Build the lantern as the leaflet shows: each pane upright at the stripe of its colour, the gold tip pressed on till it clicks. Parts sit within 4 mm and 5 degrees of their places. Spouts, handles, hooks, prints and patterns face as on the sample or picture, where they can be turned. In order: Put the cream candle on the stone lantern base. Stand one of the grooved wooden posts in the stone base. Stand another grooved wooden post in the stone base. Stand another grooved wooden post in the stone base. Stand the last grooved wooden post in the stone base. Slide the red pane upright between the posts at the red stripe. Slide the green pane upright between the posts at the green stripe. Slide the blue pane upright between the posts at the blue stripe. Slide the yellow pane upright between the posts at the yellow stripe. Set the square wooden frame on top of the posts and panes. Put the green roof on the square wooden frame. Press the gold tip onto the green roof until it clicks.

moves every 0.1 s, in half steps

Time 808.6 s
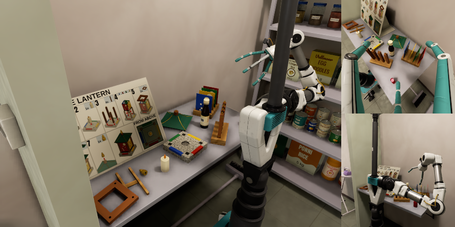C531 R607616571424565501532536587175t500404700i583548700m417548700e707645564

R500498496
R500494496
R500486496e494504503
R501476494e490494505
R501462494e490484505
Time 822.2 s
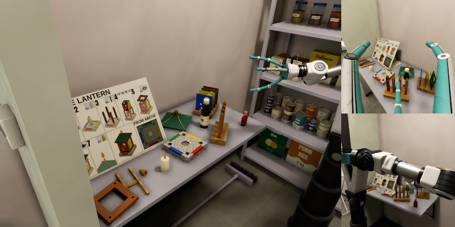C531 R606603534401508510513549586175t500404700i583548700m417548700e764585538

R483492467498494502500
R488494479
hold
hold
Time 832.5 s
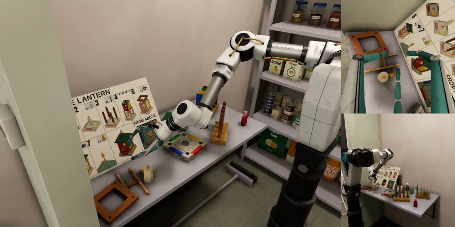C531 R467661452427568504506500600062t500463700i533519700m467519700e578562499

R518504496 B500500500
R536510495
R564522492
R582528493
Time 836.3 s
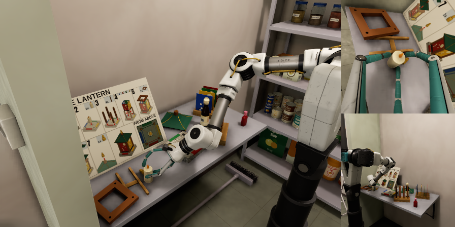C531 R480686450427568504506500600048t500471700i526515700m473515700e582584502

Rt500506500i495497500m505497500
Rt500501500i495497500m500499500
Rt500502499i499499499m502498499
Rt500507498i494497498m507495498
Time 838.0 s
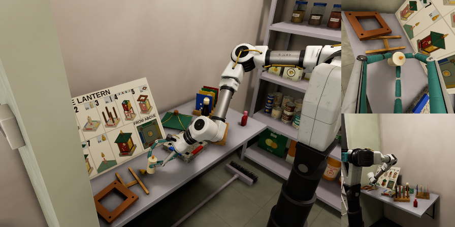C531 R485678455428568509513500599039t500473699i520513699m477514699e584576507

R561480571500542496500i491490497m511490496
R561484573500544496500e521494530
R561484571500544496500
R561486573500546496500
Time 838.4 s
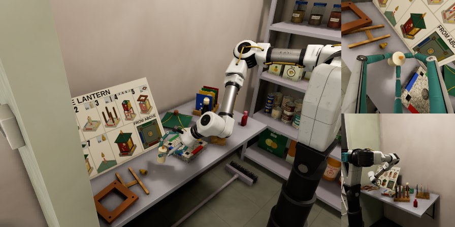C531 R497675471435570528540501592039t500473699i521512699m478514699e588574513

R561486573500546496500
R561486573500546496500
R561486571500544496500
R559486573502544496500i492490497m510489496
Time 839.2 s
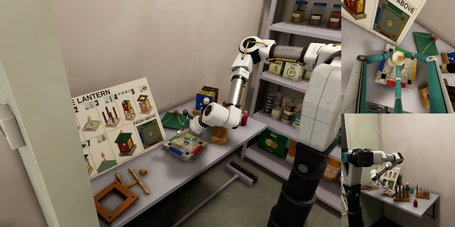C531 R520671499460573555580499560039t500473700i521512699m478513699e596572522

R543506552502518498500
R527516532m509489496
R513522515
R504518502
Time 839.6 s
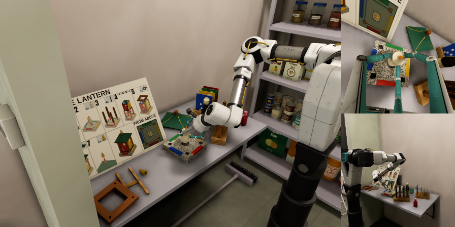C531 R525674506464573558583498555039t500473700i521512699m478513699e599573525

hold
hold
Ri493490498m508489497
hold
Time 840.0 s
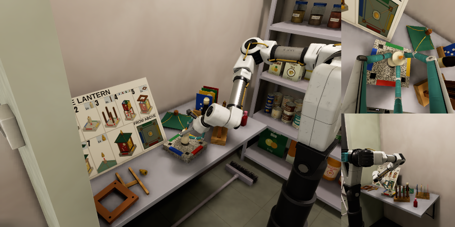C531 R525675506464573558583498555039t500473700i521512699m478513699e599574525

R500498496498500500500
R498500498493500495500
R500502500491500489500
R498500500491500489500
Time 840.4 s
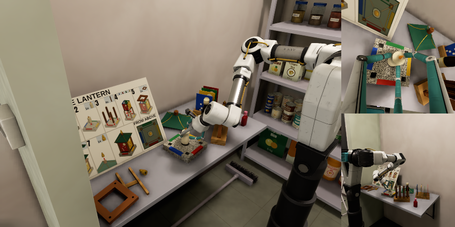C531 R525676506466576555583497555039t500473700i521511699m478513699e599573525

hold
R500498498
hold
hold
hold
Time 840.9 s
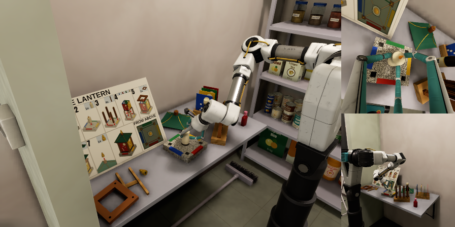C531 R525676506468578554583496555039t500473700i521511699m478513699e600572526

R502502498502500500500
R502506498
R502508498
R500508498502500500500
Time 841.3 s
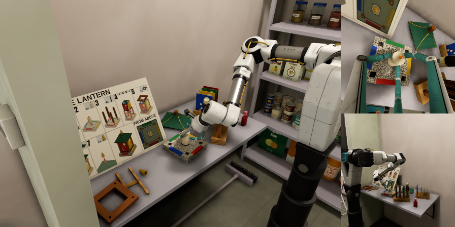C531 R525677506468578554583496555039t500473700i521511699m478513699e600573525

R500506498
R500506498
R500506496
R502506496
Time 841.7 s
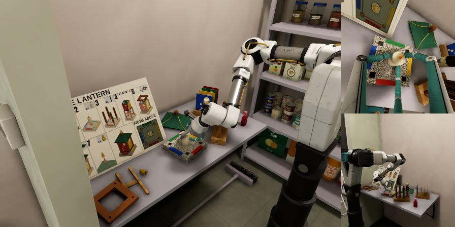C531 R525679506468577555583495555039t500473700i521511699m478513699e599574525

R502506496
R500506498
R500506498
R500506496
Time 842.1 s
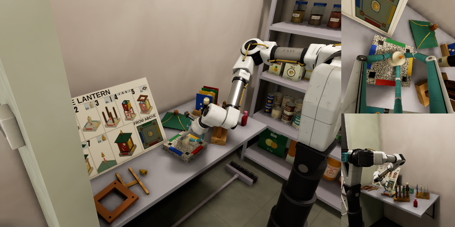C531 R525680506468577555583495555039t500473700i521511699m478513699e599575525

R500504496
hold
Rt500514496i493490497m507489497
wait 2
Rt500507499i496495499m503495499
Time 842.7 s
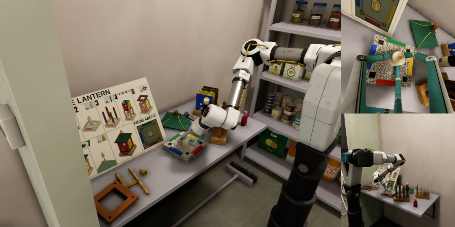C531 R525680506468577555583495555039t500473699i522511699m478513699e599576525

Rt500500501i499500500m500500501
Rt500499500i501501500m499500500
Rt500499500i501501500m498500500
Rt500498500i502501500m498501500
Rt500498500i502501500m497501500
Rt500492500i508505500m493504500
Ri509505500m492504500
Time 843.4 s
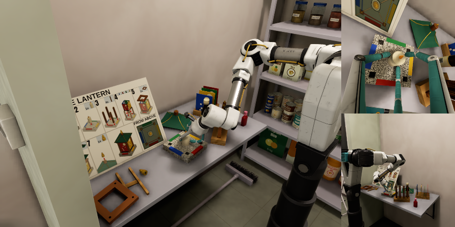C531 R525681506468577555583495555055t500465700i528516700m471517700e599576525

hold
hold
hold
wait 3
R503478490
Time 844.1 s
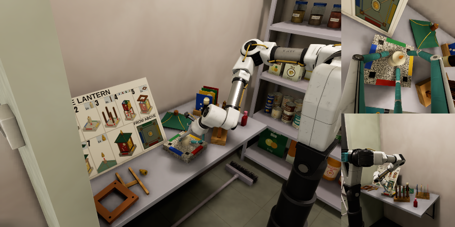C531 R525681506468577555583495555063t500462700i533518700m467518700e599576525

R508458483t500503500i497499500m503499500
R514434475t500506500i492496500m507496500
R520422472500502500500i495498500m504498500
R531416471504510502500t500506500i495497500m504498500
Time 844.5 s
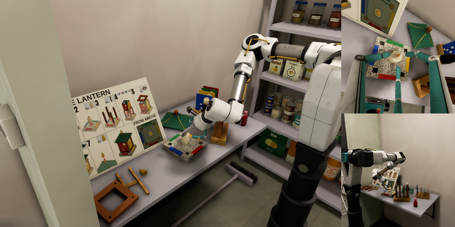C531 R527672503468577555583496555051t500468700i527516700m472516700e599570526

R542414474508518501500t500503499i497498499m503498499
R554416475514530503500t500507498i491495498m509495498
R560418478518536502500t500501500i499500500m501500500
R565422482520540504500t500504500i496498500m503498500e467462467
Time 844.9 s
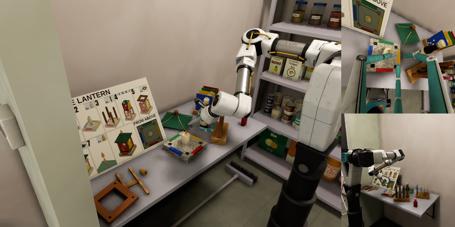C531 R538655499476572565592494540040t500473699i522513699m477513699e597564524

R569426488520542504500t500499501i503501501m498501501e464436461
R574436497520542504500e463418451
R579450509520540504500e469414451
R581470525518540504500i501501500e478420454
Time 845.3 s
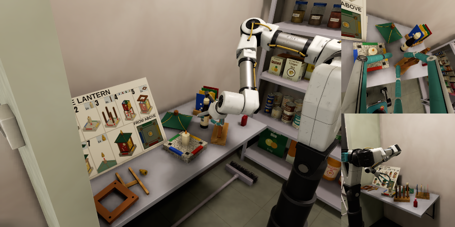C531 R552644500491563577598494516041t500473700i523513699m477513699e591552516

R580484539518540504500e484428459
R575498553518542502500e489448469
R568506566518542502500e499476490
R555514579518542504500
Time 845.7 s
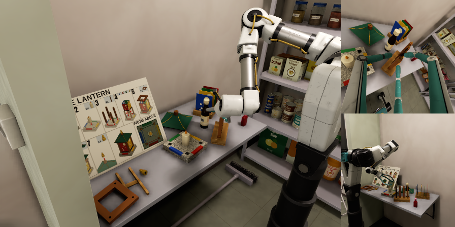C531 R566644511510554583600496491042t500473700i524514699m477513699e589542510

R546520588518540504500
R539528593516534505500
R534534589510524503500
R524534570506512501500
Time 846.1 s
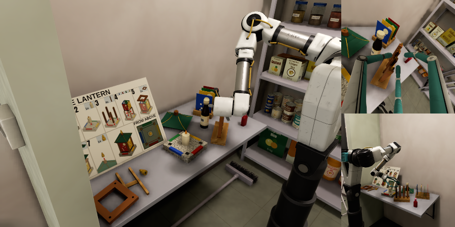C531 R573648527524547585596500472042t500473700i524514699m477513699e592546515

R517530549
R508520521
R503508506
hold
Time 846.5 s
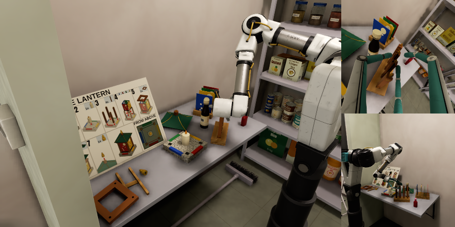C531 R575652532525547585596500472042t500473700i524514699m477513699e594548518

hold
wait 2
R505510510
R510522523
R513532535
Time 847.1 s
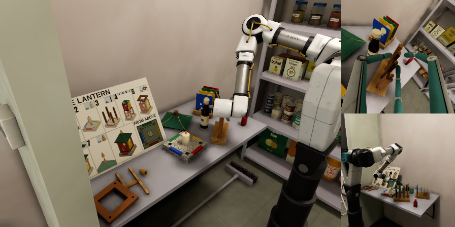C531 R576653533525547585596500472042t500473700i524514699m477513699e594549519

R511534537
R511530531
R506522522
R505512510
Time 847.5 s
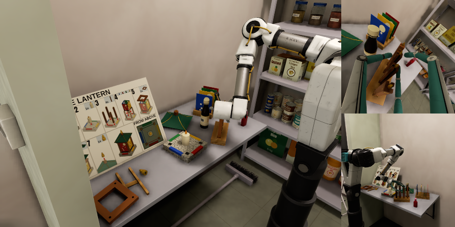C531 R578659540525547585596500472042t500473700i524514699m477513699e596553521

hold
hold
hold
Rt500505500i496498500m504498500
hold
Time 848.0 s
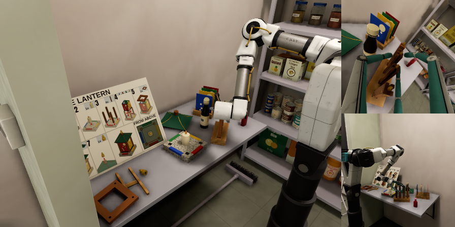C531 R578660540525547585596500472039t500474700i523513699m477513699e596553522

Rt500505500i496498500m504498500
Rt500505500i496498500m504498500
Rt500505500i496498500m504498500
Rt500505500i496498500m504498500
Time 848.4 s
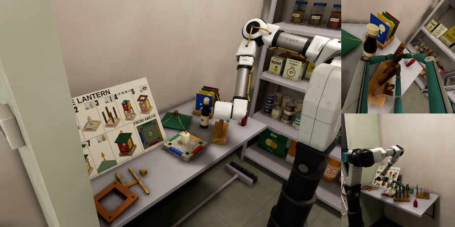C531 R578660540525547585596500472027t500481700i517511699m483510699e596553522

Rt500501500i496497500m504497500
Ri496497500m499500500
Ri496496500
Ri496496500
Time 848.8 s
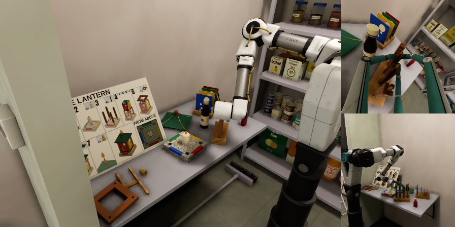C531 R578660540525547585596500472024t500481700i514509700m484510699e596553522

Ri495496499
Rt500505499i496497498m504497499
Rt500510497i492494496m510494497
Rt500511497i491493496m511494497
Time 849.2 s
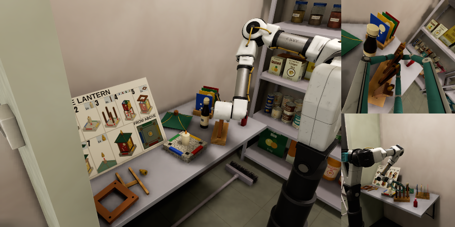C531 R578660540525547585596500472019t500482700i511509699m487509699e596553522

Ri491492496m507495498
Rm503495498
Ri494491497m502494499
hold
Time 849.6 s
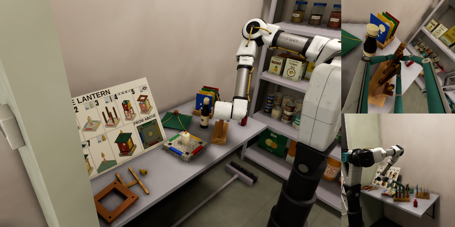C531 R578660540525547585596500472016t500482700i508508698m490508698e596553522

hold
R500480498t500510497i496490498
R500460498
R500430498500494500500
R502414496500490500500
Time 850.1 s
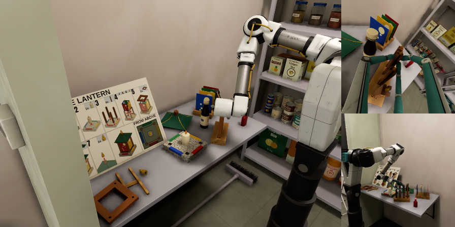C531 R578655540524547585596500472016t500482700i508508699m490508698e598549522

R501414494500480500500m501494498
R497428492500474500500
R481446490500468500500i497490497
R461460486502464500500
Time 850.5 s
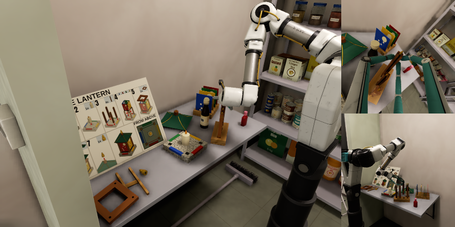C531 R576642540512548587599500486016t500482700i508508699m489507698e603536523

R444474481502460500500
R434484476502456500500m500495500
R430490476500454500500
R430492476500454500500e509494505
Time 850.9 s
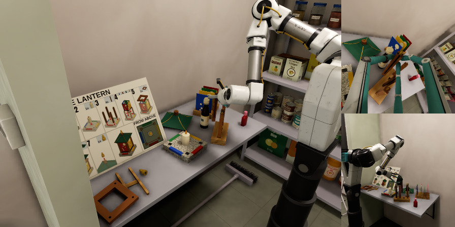C531 R564638537490547588599500511016t500482700i508508699m488507698e602532520

R432496478500454500500e522514526
R432500478500454502500e534532545
R432502480500454502500i498490498m501494499e541542550
R430504480500454502500e545542552
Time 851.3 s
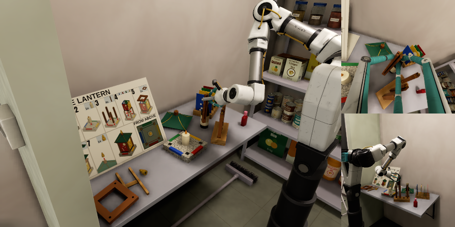C531 R551638533467547582593500538016t500482700i508507699m488507699e606536526

R430506480500452500500e547544548
R428510480500452500500e549544548
R430516482500452502500e548546544
R432524482500454502500e546554540
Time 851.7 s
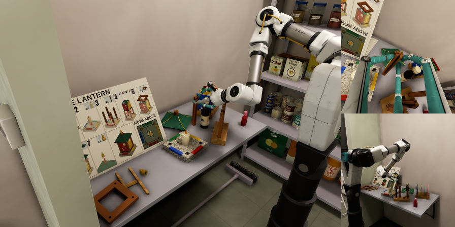C531 R537641529446548569579500562016t500482700i508507699m489507699e614543533

R434534482500462502500e539570537
R440542483500472500500e531582531
R457544486500482500500e526586526
R477538492e526576522
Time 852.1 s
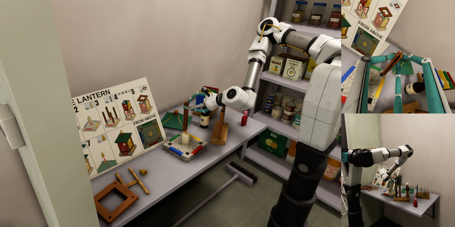C531 R526647526434547558566500575016t500482700i508507699m489507699e619556538

R491524495e522552516
hold
hold
hold
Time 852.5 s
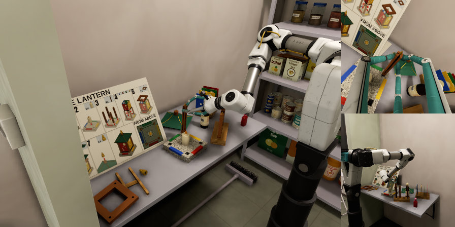C531 R524651526433547557565501576016t500482700i508507699m489507699e621563540

hold
R502502498500496498500e513504509
R502504498502492496500e523506514
R502504500502492496500
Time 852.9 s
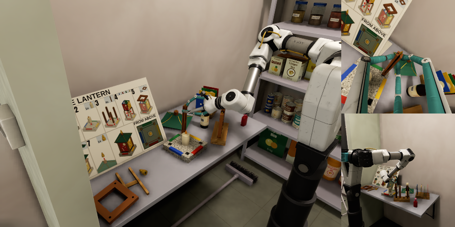C531 R524651526432548555563500578016t500482700i508507699m489507699e622563541

R502500498500494498500
hold
hold
hold
R500500496
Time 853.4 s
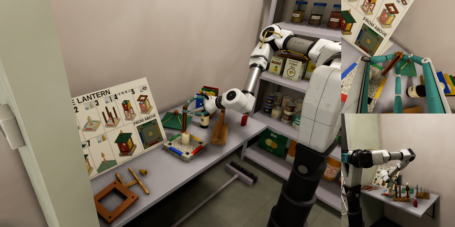C531 R525652526431549554561500579016t500482700i508507699m489507699e624564541

R498502496e507510505
R498506496t500512496i498491498m500494499e511522505
R498506498500498500500e517526508
R498504498e517526510
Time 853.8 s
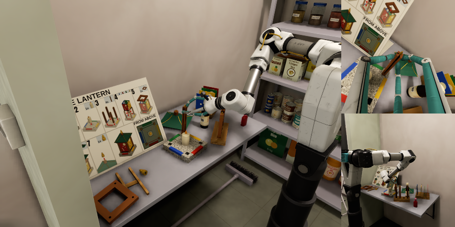C531 R524653526431549553561500579016t500482700i508507699m488507699e625566542

R500506496e517528507
R500504496e519532506
R500504498e519528506
R500504498e516528505
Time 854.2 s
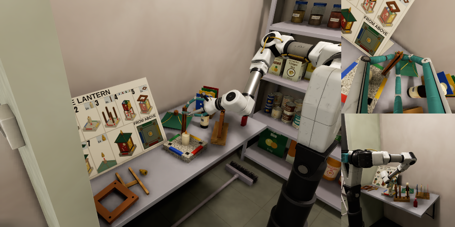C531 R524654526431549553561500580016t500482699i509508699m489507698e628571543

R500506498e512522503
R500508496
R500510498
R500498498500500500500
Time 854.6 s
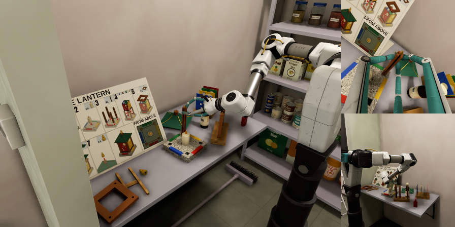C531 R524654526430548553560500580016t500482699i509508699m489507698e629574543

hold
hold
hold
hold
hold
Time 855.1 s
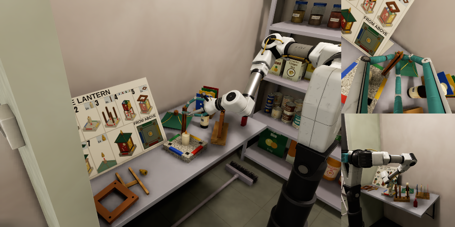C531 R524654526430548553560500580016t500482699i509508699m489507698e629573543

R499492494504502496500
R499486492506506495500
hold
hold
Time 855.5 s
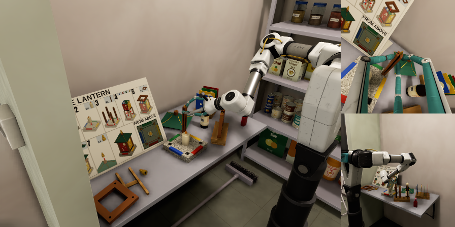C531 R524653526432549555562497578016t500482699i509508699m489507698e627572542

hold
hold
hold
R500500498500498500500
R500502498498496498500
